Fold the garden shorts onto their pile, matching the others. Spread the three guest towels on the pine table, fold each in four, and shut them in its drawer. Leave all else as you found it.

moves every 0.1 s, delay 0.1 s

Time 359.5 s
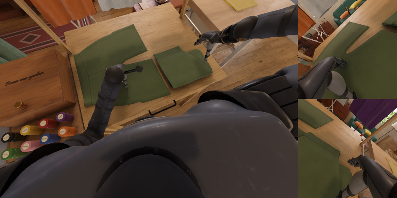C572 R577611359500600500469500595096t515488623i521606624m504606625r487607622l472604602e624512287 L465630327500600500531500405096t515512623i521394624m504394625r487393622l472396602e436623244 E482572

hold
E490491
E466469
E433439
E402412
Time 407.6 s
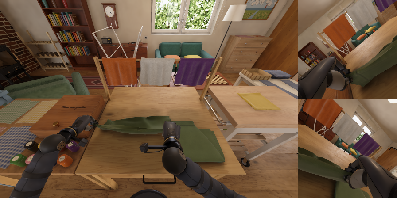C542 R525615321508590544515455588000t514544622i522555627m503553625r488547622l472549610e578631252 L421625337508589545485545412000t517461624i522445627m502454625r488453622l473451609e399621221 E500541

R502477514504498499500 L501483510503499500500
R502478515505499500500 L501483511504499500500
R502478517505499500500 L502483513505498499500
R503477520505499499500 L502483515505498499500
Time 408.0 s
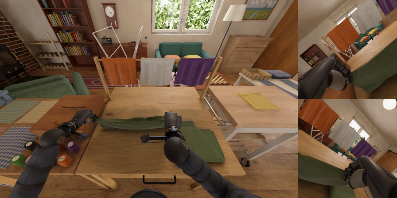C542 R526605328507586550513450586000t514544622i522555627m503553625r488547622l472549610e576629260 L422618343507586550487550415000t517461624i522445627m502454625r488453622l473451609e399622227 E500541

R504478522506499499500e502491521 L503483517505499499500
R504478524506499500500e504490520 L504484519505499499500
R504479525505499500500e503490519 L504484521506499500500
R504481526505498499500 L504485522506499500500
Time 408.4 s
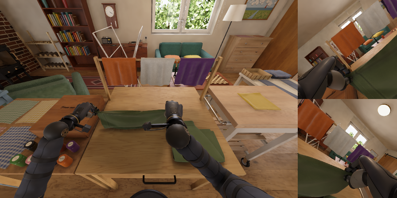C542 R527596339507582556511443582000t514544622i522555627m503553625r488547622l472549610e577625269 L423610351507582557489557419000t517461624i522445627m502454625r488453622l473451609e402624236 E500541

R504483527506499499500 L504487522506499499500
R504485528506499500500 L504489523506499499500
R504488528506499500500 L503491523505499500500
R505492528506499499500 L504494523505499500500
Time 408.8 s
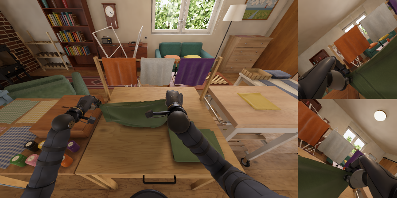C542 R529589352507577563509437577000t514544622i522555627m503553625r488547622l472549610e578621275 L425605362507577563491563423000t517461624i522445627m502454625r488453622l473451609e405625246 E500541

R504496528505499499500 L504497523505498499500
R504498528505499500500e508493506 L504499522505498499500
R504500527504499500500 L503499522504499500500
R504500527504498500500 L503499523504499500500
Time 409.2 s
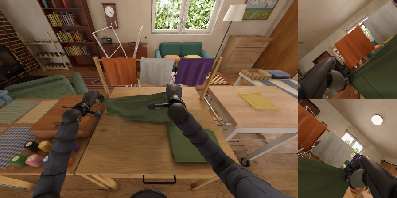C542 R531588364507573568507432573000t514544622i522555627m503553625r488547622l472549610e580618278 L427605372507573568493568427000t517461624i522445627m502454625r488453622l473451609e410626253 E500541

R504500528504498500500 L503500523504499500500t503465482
R504500529504499500500 L504500523503499500500
R504500529504499500500 L504500524503499500500
R504500529504499500500 L503500525504499500500
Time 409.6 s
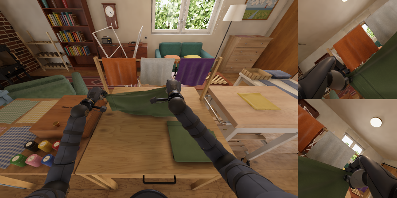C542 R533588377506569572505428569000t514544622i522555627m503553625r488547622l472549610e581616281 L428605383506569572494572431000t517461624i523445627m502454625r488453622l473451609e415625261 E500541

R504500530503499500500e501492510 L503499525504499500500
R504501530503499500500e500491511 L503499525503499500500
R504501530504499500500e498492510 L503500526503499500500
R504501530504499500500 L504500526504499499500
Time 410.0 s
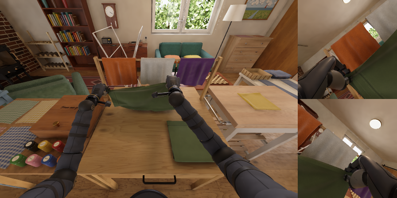C542 R535589391505566575504425566000t514544622i522555627m503553625r488547622l472549610e580612285 L430605395505566575495575434000t517460624i523445627m502454625r488453622l473451609e419622270 E500541

R504500531504499500500 L504499526504499499500
R504500529503499500500 L503499524503499500500
R503501523503499500500 L502500519502499500500
R502500515 L501500512502499500500
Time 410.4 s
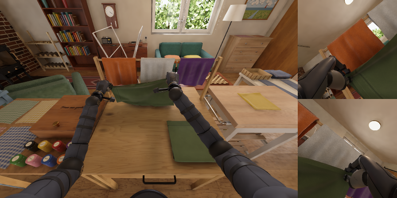C542 R536589404504562578503422562000t514544622i522555627m503553625r488547622l472549610e578609290 L431605405505563578497578437000t517460624i523444627m502454625r488453622l473451609e422619278 E500541

L501499505
R501498500
hold
hold
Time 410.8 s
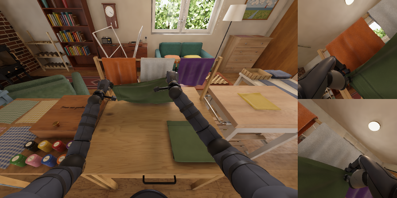C542 R536589406504562579503421562000t514544622i522555627m503553625r488547622l472549610e577608291 L432605407504562579497579438000t517460624i523444627m502454625r488453622l473451609e423619279 E500541

hold
hold
Rm502491495 L499499499
hold
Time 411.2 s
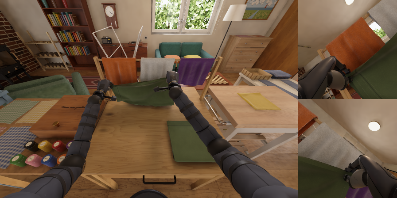C542 R537589406504562579503421562000t514544622i522555627m503553625r488547622l472549610e577608291 L432605407504562579497579438000t517460624i523444627m502454625r488453622l473451609e423619279 E500541

hold
L500499499
hold
hold
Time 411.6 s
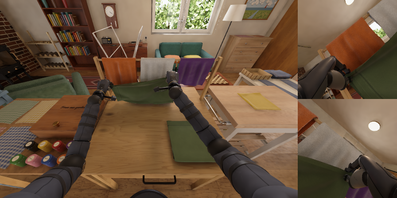C542 R537589406504562579503421562000t515544622i522555627m504553625r488547622l472549610e577608290 L432605407504562579497579438000t517460624i523444627m502454625r488453622l473451609e423619279 E500541

hold
hold
hold
hold
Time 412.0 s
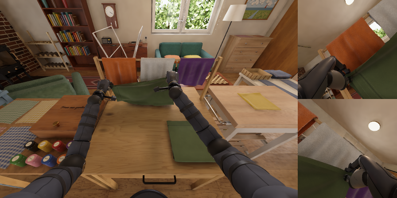C542 R537589406504562579503421562000t515544622i522555627m504553625r488547622l472549610e577608291 L432605407504562579497579438000t517460624i523444627m502454625r488453622l473451609e423619279 E500541

hold
hold
hold
hold
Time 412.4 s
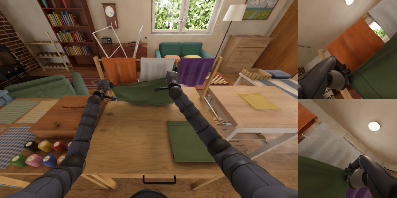C542 R537589406504562579503421562000t515544622i522555627m504553625r488547622l472549610e577608291 L432605407504562579497579438000t517460624i523444627m502454625r488453622l473451609e423619279 E500541

hold
hold
hold
hold
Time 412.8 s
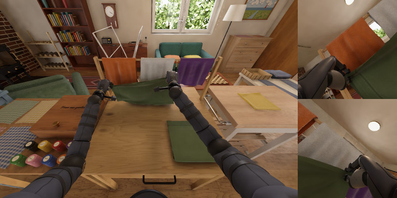C542 R537589406504562579503421562000t515544622i522555627m504553625r488547622l472549610e577608291 L432605407504562579497579438000t517460624i523444627m502454625r488453622l473451609e423619279 E500541

hold
hold
hold
hold
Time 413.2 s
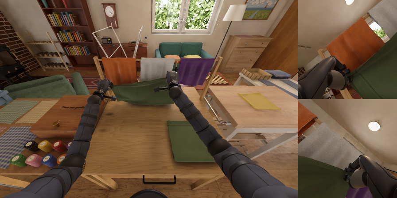C542 R537589406504562579503421562000t515544622i522555627m504553625r488547622l472549610e577608291 L432605407504562579497579438000t517460624i523444627m502454625r488453622l473451609e423619279 E500541

hold
hold
R497506478500501499500 L497506481
R495513458e510521475 L494513463499501500500
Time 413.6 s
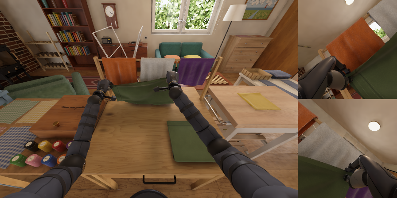C542 R536590402504562578503421562000t515544622i522555627m504553625r488547622l472549610e577610288 L431606404504562578497579438000t517460624i523444627m502454625r488453622l473451609e422620275 E500541

R494515450501501500500e511523470 L494515456498501500500
R494514451 L494513458498501500500
R495519454499501500500 L494516462498501501500
R495521457499502500500 L495517465498502501500
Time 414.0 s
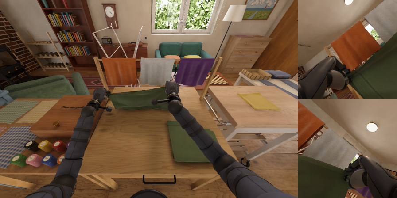C542 R534596384505561579504421561000t515544622i522555627m504553625r488547622l472549610e581618279 L429612388505564577496577436000t517460624i523444627m502454625r488453622l473451609e419626263 E500541

R494522458499502500500e502518467 L495517467498502500500
R494522457499502500500e503515467 L494516468498502500500
R496523459499502500500e502514466 L495516470497502500500
R496524461498502500500e500513466 L495517472497502500500
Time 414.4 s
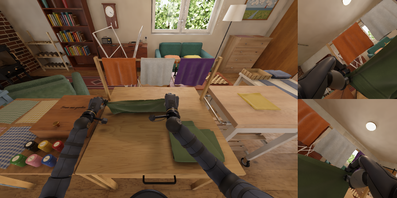C542 R531608363508563578506422562000t515544622i522555627m504553625r488547622l472549610e582628260 L426621372507567574494574433000t517460624i523444627m502454625r488453622l473451609e411628244 E500541

R496524465498502500500e500511468 L495517474497502500500
R495524467499502500500e499509469 L495516476497502500500
R496523469499502500500e500507471 L496516477497502501500
R496523471498501500500 L497516479
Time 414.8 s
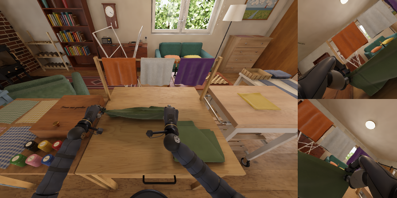C542 R529618348510564576508423564000t515544622i522555627m504553625r488547622l472549610e582631246 L424628361509570571491571430000t517460624i523444627m502454625r488453622l473451609e406626233 E500541

R497523474498501500500 L497516481498501500500
R497523476498501501500 L497516482497501500500
R497522477498502500500 L496515483497501500500
R497522478498502500500 L497515484498501500500
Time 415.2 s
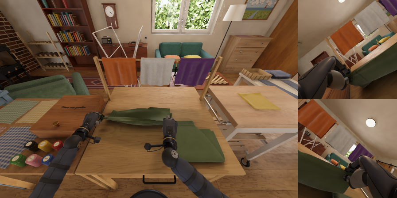C542 R528627338510566574509425566000t515544622i522555627m504553625r488547622l472549610e582633237 L423634353510572568490569428000t517460624i523445627m502454625r488453622l473451609e403625226 E500541

R497521480498501500500 L498515485498501501500
R498520483498501500500e503499486 L498514486497501501500
R499520485498501500500 L498513488497501500500
R498519486 L498513490497501500500
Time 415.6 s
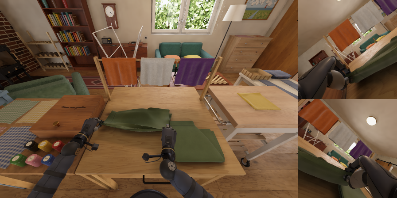C542 R526638329512569572511427568000t515544622i522555627m504553625r488547622l472549610e582633228 L422642346510575565489566426000t517460624i523445627m502454625r488453622l473451609e400621219 E500541

R498518487498500501500 L498513490497501501500
R498518488498501501500 L499512491497501501500
R499517489 L499512492497501500500
R499515491499501500500 L499510493498501500500
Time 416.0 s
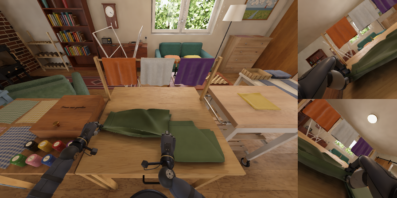C542 R526646324512570570512429569000t515544622i522555627m504553625r488547622l472549610e581632223 L421647342511578562487563423000t517460624i523445627m502454625r488453622l473451609e398619216 E500541

R500509495 L500506496
L500502498499500500500
hold
hold
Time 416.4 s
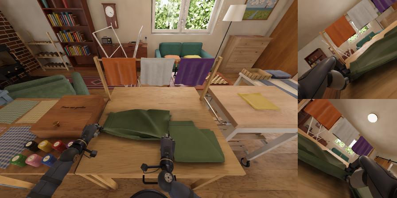C542 R526648322513571570512429570000t515544622i522555627m504553625r488547622l472549610e581632222 L421649341511579561487562422000t517460624i523445627m502454625r488453622l473451609e397619215 E500541

R500500500
hold
Rt504524487i497480491m500495496r499503500l499503500 L500500500t502471486i496523490m502505496r500497500l499497500
Rt502503497i499501499m500507499r499514502l498510501 Lt499493496i498502498m501490500r497482503l496487502
Rt500480502i499515499m500515500r499524501l499522501 Lt497517501i499485499m501479501r499476501l498478501
Rt500472503i498519500m500519501r500525500l500524500 Lt497524501i498480499m500474501r500476499l500477500
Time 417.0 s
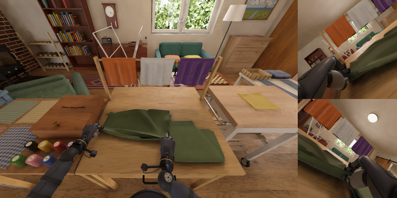C542 R525648322513571570512429570002t515542622i522558626m504559624r486560623l470559611e581632222 L421649341511579561487562422003t517461623i522441627m503445625r486438624l470439611e397619216 E500541

Rt500471502i498521498m500516501r501517499 Lt498527501i498480498m502477500
Rt500486501i499511499m500511501r501509499l501508499 Lt500513500i499489499m501487500r501492498l501492499
Rt500496500m500505500l501505499 Lt500503499i500497499l501495499
Lt500499500m500499500
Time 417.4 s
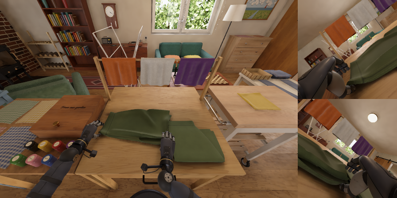C542 R526648322513571570512429570046t515516625i521577625m504576626r487577622l472577610e581632222 L421649341511579561487562422047t515485624i521423625m504423626r487424621l471423610e397619216 E500541

hold
Lt500499500l501499500
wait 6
R500500498499500500500 L500500498
R500500496498500500500 L500500496499500501500
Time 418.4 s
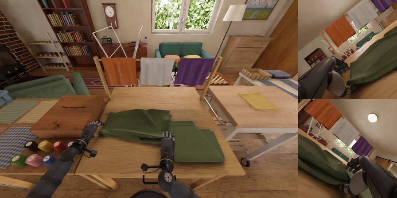C542 R525648322513571569512430570045t515517625i521577625m504577625r487577622l472579609e581632222 L421649341511579561487562422045t515483624i521423625m504423625r487423621l473421609e397619215 E500541

R499499493496500501500 L499499492498500501500
R498498490495500501500 L499498488497500500500
R499498488494500501500 L499497486497500500500
R499498487494500501500 L499497486497500501500
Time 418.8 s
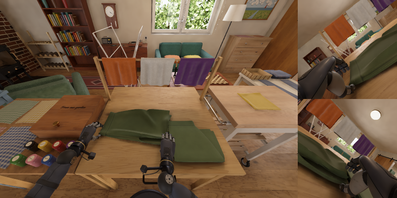C542 R525648318512576564513435575045t515517625i521577625m504577625r487578622l472579609e581632219 L421648336510581558486558420045t515483624i521423625m504423625r487423621l473421609e397617211 E500541

R499496487493500501500e501499495 L500496486495500501500
R499493487490500502500 L500493485493500501500
R500490487488500502500 L501490484492500501500e499495491
R500486488488500502500 L502486485491500501500
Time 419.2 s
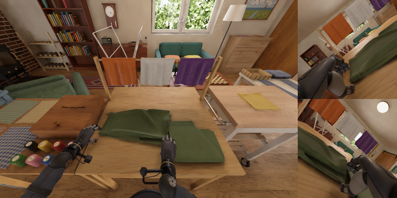C542 R524645312509585552515447583045t515517625i521577625m504577625r487578622l472579609e580632216 L420646329509586549485550415045t515483624i521423625m504423625r487423621l473421609e396615207 E500541

R501482491488499502500 L504483489491499501500
R502480497488498501500 L506481495490498501500
R503478502488496501500 L507478500489496501500
R505475505488494501500 L508474502489494501500
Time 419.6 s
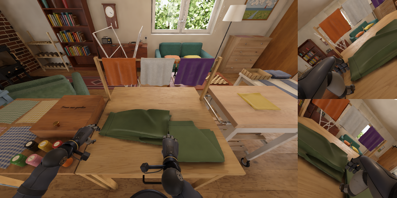C542 R525637309506593536513463592045t515517625i521577625m504577625r487578622l472579609e576633220 L423637326506593536488537408045t515483624i521423625m504423625r487423621l473421609e395616210 E500541

R507471509489494501500e491505535 L509470502489494501500
R507467512489494501500e487504545 L511466501489494501500
R506470512490494501500e485502545 L509469501490494502500
R505476511493495500500 L507475502492495501500
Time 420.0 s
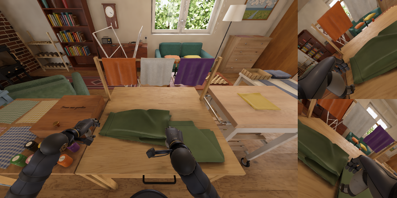C542 R528624313501598521504479598045t515517625i521577625m504577625r487578622l472579609e571635237 L427624326501598522496522402045t515483624i521423625m504423625r487423621l473421609e393618227 E500541

R504485507496497500500 L504484501495498500500
R502493502
hold
L501500499500500500500
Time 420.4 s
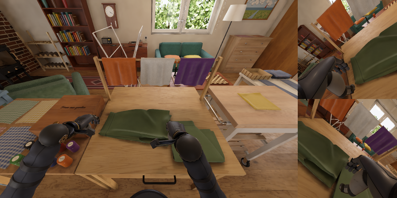C542 R529620314501598518501482598045t515517625i521577625m504577625r487578622l472579609e569635244 L428620326501598518498518402045t515483624i521423625m504423625r487423621l473421609e392617233 E500541

hold
hold
hold
R500500500 B500500502
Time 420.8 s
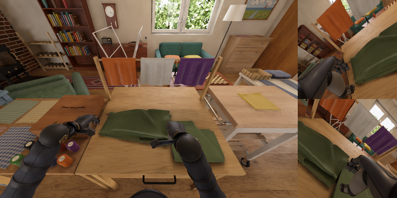C542 R529620314501598518502482598045t515517625i521577625m504577625r487578622l472579609e569635244 L428620326501598517498517402045t515483624i521423625m504423625r487423621l473421609e392617233 E500541

B500500511
B500500527
R499500500 L498500499 B500500543
B500500556
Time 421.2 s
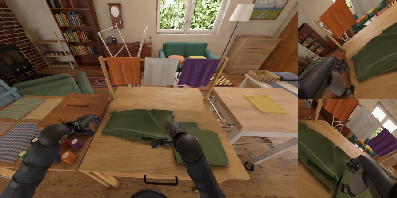C542 R529620314500598518502482598045t515517625i521577625m504577625r487578622l472579609e568635244 L427620326501598517498517402045t515483624i521423625m504423625r487423621l473421609e392617233 E500541

L499500499500499500500 B500500563
R499500500 B500500565
L500500500 B500500562
B500500553
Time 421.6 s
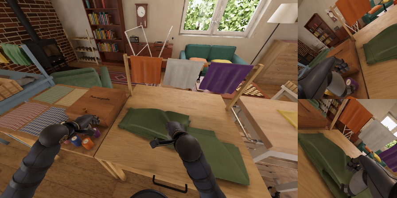C542 R528620315501598518502482598045t515517625i521577625m504577625r487578622l472579609e569635242 L428620326500598517499517402045t515483624i521423625m504423625r487423621l473421609e393617236 E500541

B500500540
L501500500 B500500523
R502500500
L502500501500501500500
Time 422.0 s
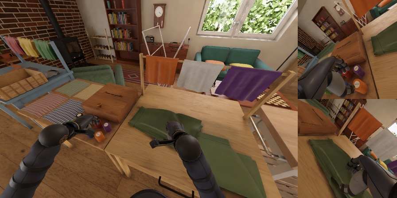C542 R529620315501598518502482598045t515517625i521577625m504577625r487578622l472579609e569635244 L428620326501598517499517402045t515483624i521423625m504423625r487423621l473421609e393617233 E500541

hold
hold
hold
hold
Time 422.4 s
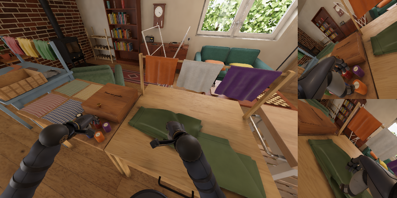C542 R529620315501598518502482598045t515517625i521577625m504577625r487578622l472579609e569635244 L428620326501598517498517402045t515483624i521423625m504423625r487423621l473421609e392617233 E500541

Le487489500
Le473475500
Le468466500
Le469463502
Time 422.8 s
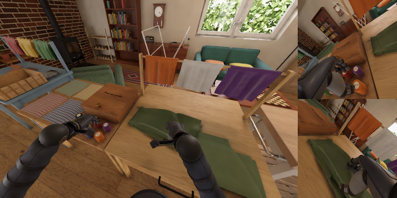C542 R529620315501598518502482598045t515517625i521577625m504577625r487578622l472579609e569635244 L428620326501598517498517402045t515483624i521423625m504423625r487423621l473421609e383608233 E500541

Le471462504
Le474461505
Le478460506
Le481461507
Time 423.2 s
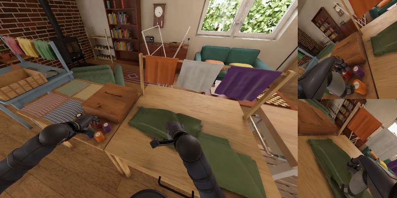C542 R529620315501598518502482598045t515517625i521577625m504577625r487578622l472579609e569635244 L428620326501598517498517402045t515483624i521423625m504423625r487423621l473421609e371591235 E500541

Le485463509
Le488466509
Le491469508
Le494474508
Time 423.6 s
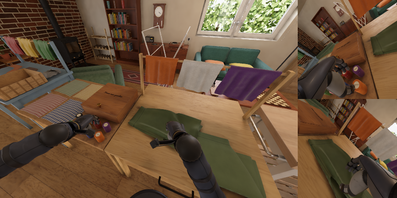C542 R529620315501598518502482598045t515517625i521577625m504577625r487578622l472579609e569635244 L428620326501598517498517402045t515483624i521423625m504423625r487423621l473421609e366576239 E500541

Le495477507
Le497482506
Le498485505
L501500500e498488504
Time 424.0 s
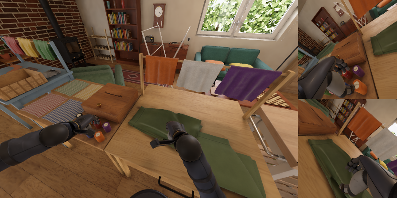C542 R529620315501598518502482598045t515517625i521577625m504577625r487578622l472579609e569635244 L428620326501598517498517402045t515483624i521423625m504423625r487423621l473421609e364568242 E500541

Le498490503
hold
Le499492503
hold
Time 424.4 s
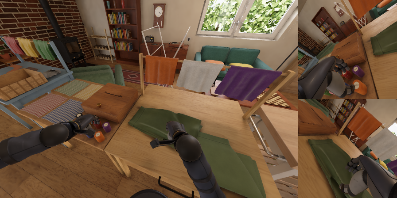C542 R529620315501598518502482598045t515517625i521577625m504577625r487578622l472579609e569635244 L428620326501598517498517402045t515483624i521423625m504423625r487423621l473421609e364564243 E500541

Le499491503
hold
hold
Le499495502
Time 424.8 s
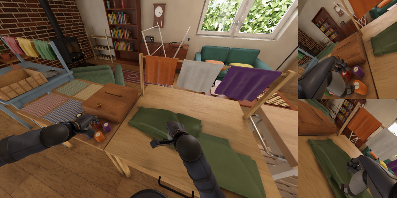C542 R529620315501598518502482598045t515517625i521577625m504577625r487578622l472579609e569635244 L428620326501598518498518402045t515483624i521423625m504423625r487423621l473421609e364562244 E500541

hold
Le500495503
hold
Lt500501500i500499500m500499500r500498500l500499500e499494502
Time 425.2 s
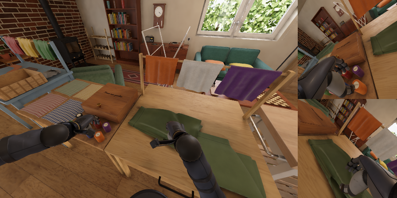C542 R529620315501598518502482598045t515517625i521577625m504577625r487578622l472579609e569635244 L428620326501598518498518402045t515483624i521423625m504423625r487423621l473421609e364560245 E500541

R502500503500499500500t500492500i500508500m500509500r500508500l500509500e507498505 L506500500t500510500i500490500m500491500r500490500l500490500
R504500509500496500500t500483500i500517500m500517500r500516500l500516498e513497511 L515499503500498500500t500518500i500482500m500483500r500483500l500484497e504504520
R508501517499493500500t500481500i500518500m500519500r500517500l500517496e514496513 L528501506499496500500t500519500i500483500m500482500r500484500l500485496e509510537
R511501523498491500500i500512500r500513499 L538500509498495500500t500512500i500489500r500488500
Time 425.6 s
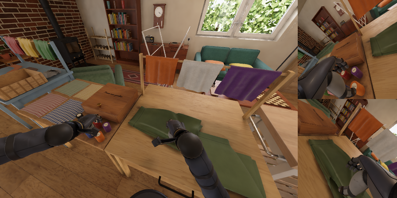C542 R530620317500598518497482598068t515506625i521589626m504589626r487589622l472592608e572634246 L432620327501598517501517402070t515495624i521410625m504411626r487410621l472408608e365560249 E500541

R513501525498490499500i500505500 L543501508498494500500
R512501525499490499500 L543501508498493500500
R511501524499490500500 L542502507499493500500
R511501523499489500500 L541502506499494500500e536514549
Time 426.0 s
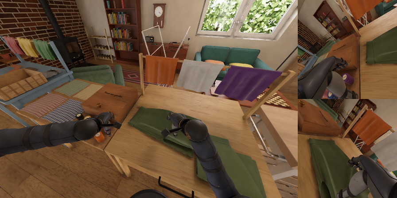C542 R536621329498599514481486597086t515496625i521597626m504597625r487598621l473596607e579630254 L453620330499599515511515402086t515504624i521403625m504403625r487402621l473404607e378569278 E500541

R511502522499489500500 L540502506498494500500e538510545
R511502522499490500500 L539502506498494500500e540506541
R510503521499490500500 L538503505499494500500e540507535
R510503520499490499500 L536503505499494500500e540509529
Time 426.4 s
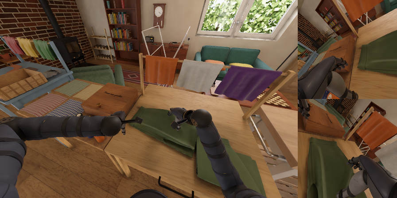C542 R540622339497599512465488593086t515496625i521597626m504597625r487598621l473596607e585627259 L470622332498599512521512403086t515504624i521403625m504403625r487402621l473404607e395573296 E500541

R509503519499490499500 L535504504498494499500e540510524
R509503519499490500500 L534504503498494499500e539511520
R509503519499489500500 L533504502499494500500e539511517
R509504518499490500500 L532504502499494500500e538507515
